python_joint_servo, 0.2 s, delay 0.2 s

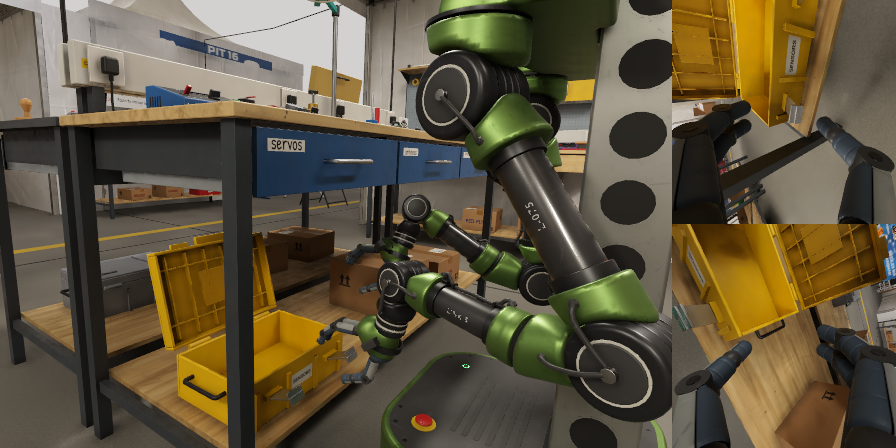R joints -17 -15 138 18 -106 25, 442 -75 269, 76 25 -59, 64 -27 72, 72, tips 0 -45 146, 12 44 147, -12 44 147. L joints -19 -44 139 -5 -83 21, 324 189 178, 80 2 -59, -59 -1 -80, 73, tips 0 46 146, 12 -44 147, -12 -44 147. Torso joints 112. Camera -103 817 585, 56 -81 -17, -82 -58 2
right.servo_j([-0.293, -0.261, 2.411, 0.317, -1.850, 0.443])
right.gripper.move(0.072)
right.move_thumb(0.000, -0.045, 0.146)
right.move_index(0.012, 0.044, 0.147)
right.move_middle(-0.012, 0.044, 0.147)
left.servo_j([-0.335, -0.762, 2.431, -0.090, -1.450, 0.361])
left.gripper.move(0.073)
left.move_thumb(0.000, 0.046, 0.146)
left.move_index(0.012, -0.044, 0.147)
left.move_middle(-0.012, -0.044, 0.147)
torso.move(0.112)

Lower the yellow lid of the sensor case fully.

right.servo_j([-0.287, -0.071, 2.256, 0.489, -1.674, 0.493])
right.gripper.move(0.073)
right.move_thumb(0.000, -0.046, 0.146)
right.move_index(0.012, 0.044, 0.146)
right.move_middle(-0.012, 0.044, 0.146)
left.servo_j([-0.277, -0.812, 2.346, -0.130, -1.177, 0.345])
left.move_index(0.012, -0.045, 0.147)
left.move_middle(-0.012, -0.045, 0.147)
